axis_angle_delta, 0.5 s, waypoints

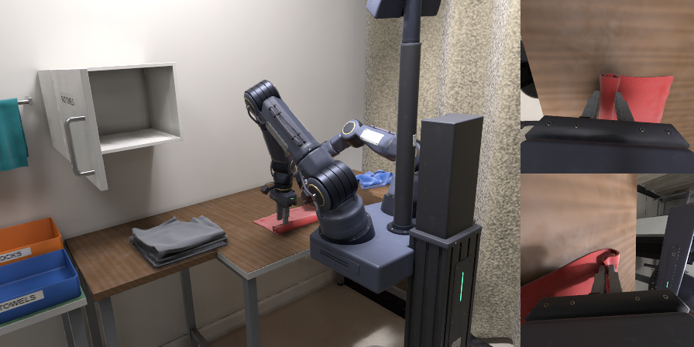R 451 -129 24, -77 3 -64, -64 3 77, 5. L 427 107 61, 9 0 -100, 99 -4 9, 28. Base. Camera -707 957 665, 80 -53 -28, -57 -82 -6

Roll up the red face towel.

right position: -0.1 -0.1 0.0; rotation: -0.72 -0.38 0.58 0.3; gripper: 0.7
left position: -0.3 0.1 -1.8; rotation: 0.00 -0.98 -0.18 2.2
base: 0.0 0.1 0.0
